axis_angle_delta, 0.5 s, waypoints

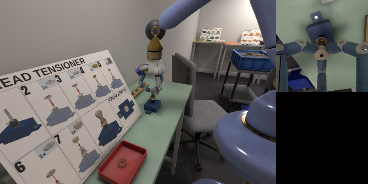R 461 -128 82, 0 0 -100, 42 -91 0, 20, tips 0 -19 132, 16 8 132, -16 9 132. Base. Camera 438 436 357, 14 -89 -44, -99 -15 -1

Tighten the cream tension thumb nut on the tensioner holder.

position: -0.1 0.0 0.1; rotation: 0.00 0.00 -1.00 60.6; gripper: 0.6; thumb: 0.0 0.5 -0.2; index: -0.7 -0.3 -0.4; middle: 0.6 -0.5 -0.5
base: 0.0 0.0 0.0
